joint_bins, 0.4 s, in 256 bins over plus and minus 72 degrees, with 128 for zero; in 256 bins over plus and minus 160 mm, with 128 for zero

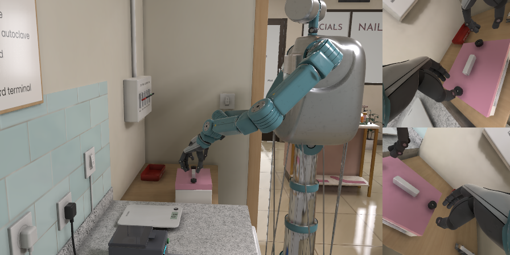R joints 20 9 -36 80 -3 -61 38, 489 -115 1019, 0 -1 -100, 100 0 0, 37, tips 16 22 124, 21 74 125, 4 75 125. L joints 45 24 -75 75 28 -43 39, 499 87 1025, 0 0 -100, -91 42 0, 37, tips 16 -22 124, 21 -74 125, 4 -75 125. Torso joints 610. Base. Camera 369 1535 1508, 9 -98 -20, -100 -10 1

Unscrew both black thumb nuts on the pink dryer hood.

135 121 126 113 125 133 131 116 128 128 128 128 128 128 128 128 128 128 128 125 124 133 135 120 118 128 128 128 128 128 128 128 128 128 128 128 128 128
